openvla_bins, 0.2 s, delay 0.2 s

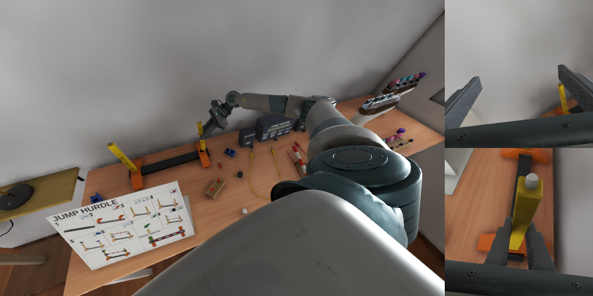R -114 -67 805, -66 63 41, -35 -75 57, 22. L -632 116 118, -3 -71 70, 99 10 13, 128. Base. Head -34 53. Camera 782, 0 -60 -80

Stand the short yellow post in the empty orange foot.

128 128 128 128 128 128 1 128 128 128 128 128 128 255 128 128 128 128 128
